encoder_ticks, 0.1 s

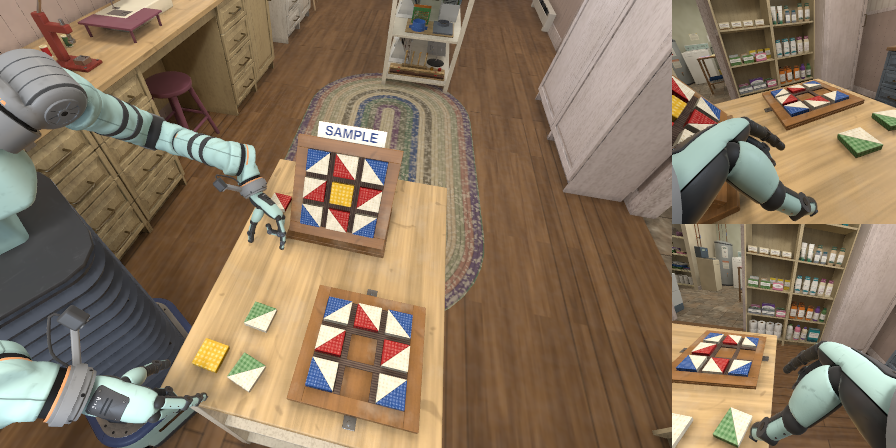R joints 60 13 -47 88 54 -73 92, 512 144 184, -9 58 -81, 99 17 1, 45, tips 13 0 105, 13 79 105, 6 36 62. L joints -25 32 27 118 80 -61 40, 328 431 71, 30 -53 -79, -87 -49 -1, 44, tips 12 -1 105, 12 -78 105, 6 -36 62. Torso joints 283. Base. Camera 752 195 705, -42 48 -77, 73 69 3
2729,2192,1509,3044,2662,1223,3099,45,13,0,105,13,79,105,6,36,62,1761,2412,2357,3391,2958,1354,2506,44,12,-1,105,12,-78,105,6,-36,62,283,0,0,2048

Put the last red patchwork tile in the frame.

2729,2191,1509,3043,2661,1224,3099,45,13,1,105,13,79,105,6,37,62,1657,2396,2404,3411,3057,1378,2402,43,12,-1,105,12,-77,105,6,-37,62,283,0,0,2048
